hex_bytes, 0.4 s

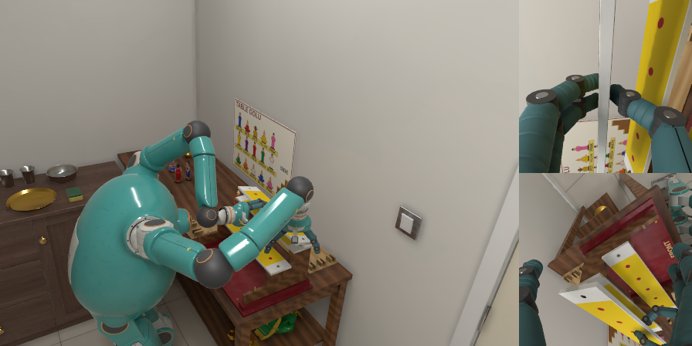R 138 742 979, 2 98 22, -100 1 4, 126, tips 0 -75 145, 12 75 146, -12 74 146. L 73 771 1215, 86 18 47, -16 98 -9, 2, tips 0 10 145, 12 -10 146, -12 -9 146. Base. Camera 1907, 2 45 89, 100 -5 0

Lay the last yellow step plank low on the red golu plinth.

80080080080080080000080080080080080080080080080093D844841A13A18827FFF800800800800800800800800800800800800
